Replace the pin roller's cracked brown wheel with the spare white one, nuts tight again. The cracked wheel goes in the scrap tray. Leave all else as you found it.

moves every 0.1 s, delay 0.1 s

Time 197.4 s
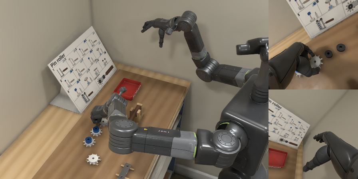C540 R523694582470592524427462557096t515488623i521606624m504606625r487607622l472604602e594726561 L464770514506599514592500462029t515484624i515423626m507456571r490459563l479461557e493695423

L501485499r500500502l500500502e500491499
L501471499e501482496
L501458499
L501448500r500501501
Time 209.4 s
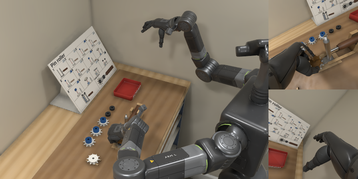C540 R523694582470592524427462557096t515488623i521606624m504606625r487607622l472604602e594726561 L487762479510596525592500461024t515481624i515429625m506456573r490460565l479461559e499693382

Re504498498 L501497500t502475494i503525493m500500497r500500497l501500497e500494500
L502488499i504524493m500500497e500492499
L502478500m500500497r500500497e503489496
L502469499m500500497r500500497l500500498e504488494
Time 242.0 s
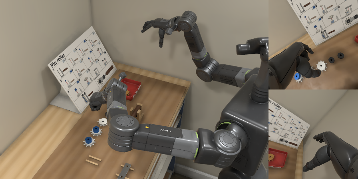C540 R523694582470592524427462557096t515488623i521606624m504606625r487607622l472604602e595726561 L464753514506599514592499462042t515493624i515414625m507457574r491460566l479461560e493688420

L501525499
L501513499
hold
hold
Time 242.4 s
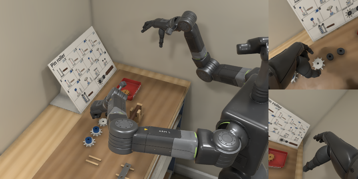C540 R523694582470592524427462557096t515488623i521606624m504606625r487607622l472604602e595726561 L464762514506599515593500462042t515493624i515414625m507457574r491460566l479461560e493693421

hold
hold
hold
L500498499
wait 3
L502507500500501501500
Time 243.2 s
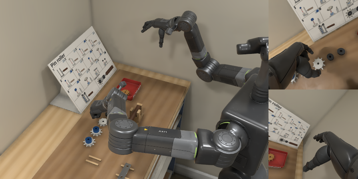C540 R523694582470592524427462557096t515488623i521606624m504606625r487607622l472604602e595726561 L463762514506599515593500462042t515493624i515414625m507457574r491460566l479461560e493693421

L502516500500502501500
L502521499
L501518499
L501510499
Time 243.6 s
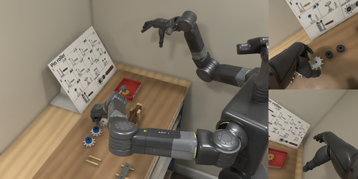C540 R523694583470592524427462557096t515488623i521606624m504606625r487607622l472604602e595726561 L464768514506599514592501460042t515493624i515414625m507457574r491460566l479461560e493696421

hold
hold
L502498500
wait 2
Lt500497500i500503500
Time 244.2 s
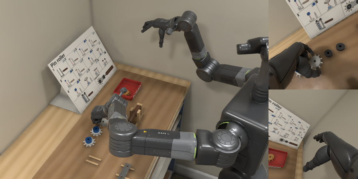C540 R523694582470592524427462557096t515488623i521606624m504606625r487607622l472604602e595726561 L464770514506599515592501460042t515493624i515414625m507457574r491460566l479461560e493698422

Lt500492500i500509500
Lt500488500i500512500
Lt500489500i500512500
Lt500491500i500512500
Lt500492500i501512500
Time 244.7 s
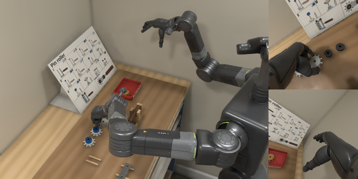C540 R523694582470592524427462557096t515488623i521606624m504606625r487607622l472604602e595726561 L464770514506599515592501460027t515482624i515425625m507457574r491460566l479461560e493698422

Lt500499499i501505499
Lt501489498i502513497m500500498r499499498l500499498
Lt502479495i503521493m500500497r500500497l500500497
Lt502476494i503521493l501500497
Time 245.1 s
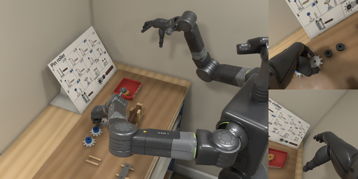C540 R523694582470592524427462557096t515488623i521606624m504606625r487607622l472604602e595726561 L464770514506599515592501460024t515482624i515429626m507457574r490460566l479461559e493698422

Lt502473493i503524492m500500497r500500497l501500497
Li503523493m500500497r500500497
Lt502481496i502517496m500500497l500500498
Lt501488498i501510498m500500497r500500497l500500498
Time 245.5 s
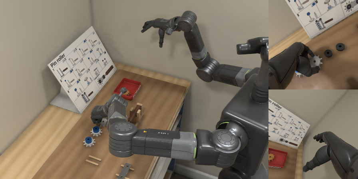C540 R523694582470592524427462557096t515488623i521606624m504606625r487607622l472604602e595726561 L464770514506599515592501460023t515481624i515430625m507456570r490460562l479461555e493698422

Li501511498m500500497l500500498
Lm500500497r500499497l500499498
L501494499m500500497l500499498
L501485499
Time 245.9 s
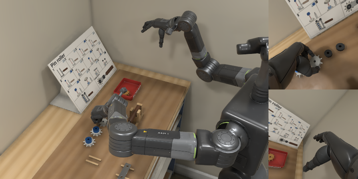C540 R523694582470592524427462557096t515488623i521606624m504606625r487607622l472604602e595726561 L464770514506599515592501460023t515481624i515429626m507456566r491460559l479460553e493698422

L501472500m500499498r499499499l500499499e500485499
L501460500e501477496
L501452500
L501447500r500499499l500499499
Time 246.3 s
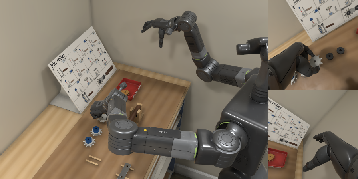C540 R523694582470592524427462557096t515488623i521606624m504606625r487607622l472604602e595726561 L464761514505599515592501461024t515481624i515429626m507456563r490459557l478459552e493692420

L503448497
L505447492e503477490
L512455483e504477481
L519466472
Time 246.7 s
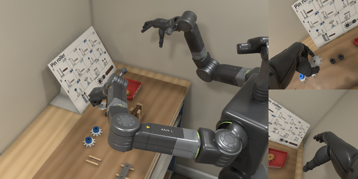C540 R523694583470592524427462557096t515488623i521606624m504606625r487607622l472604602e595726560 L465740512505599515592501461024t515481624i515429626m507455563r490458556l478458551e494683417

L525478462t502486498i502515497r500499500
L528487458500499499500t502483497i502517496
L530494456t502481496i502519495
L530496456t502478495i502521494e508501459
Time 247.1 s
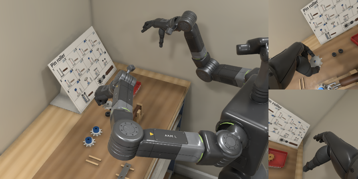C540 R523694582470592524427462557096t515488623i521606624m504606625r487607622l472604602e594726561 L474729499505599515592501461024t516481624i516429626m507455563r490457556l478458551e496678402

L528499460t502476494i503523493e509501462
L524502466t502475493i504524492
L517508476
L509512487t501479495i502521494
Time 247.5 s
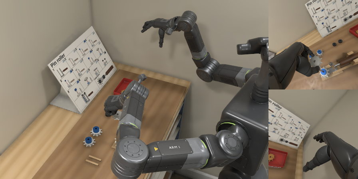C540 R523694582470592524427461557096t515488623i521606624m504606625r487607622l472604602e595726561 L485729483506599515592501461023t516480624i515430625m507455563r490457556l478458551e499679386

L504512496t501486498i501514497m500499499r500500499
L502507500t501489498i501511497
hold
Li501511498
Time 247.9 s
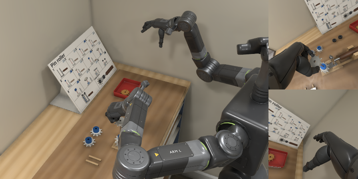C540 R523694582470592524427462557096t515488623i521606624m504606625r487607622l472604602e595726560 L487733479506599515592500461024t516481624i515429625m507455562r490457556l478458551e500682383

hold
hold
hold
hold
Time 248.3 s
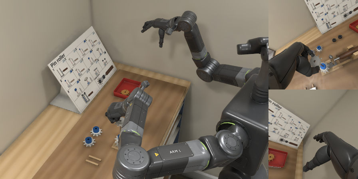C540 R523694582470592524427462557096t515488623i521606624m504606625r487607622l472604602e595726561 L487734479506599515592500461024t516481624i515429626m507454562r490457555l478458551e500682383

hold
L502499500
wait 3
L501500500
L502501501
L502502501
L502502501
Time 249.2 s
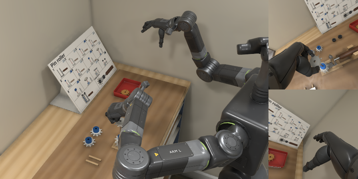C540 R523694582470592524427462557096t515488623i521606624m504606625r487607622l472604602e595726561 L487734480506599515592500461024t516481624i515429626m507454562r490457555l478458551e500682383

L501502500
L501502500t500489498i502512497
L501503499
L502503500
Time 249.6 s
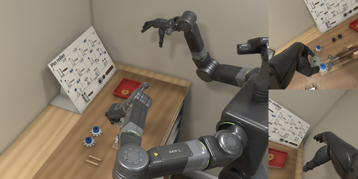C540 R523694582470592524427462557096t515488623i521606624m504606625r487607622l472604602e595726561 L487736480506599515592500461024t516481624i515429626m507454562r490457555l478458551e499683384

L502504500
L501504500
L501504500
L501504500
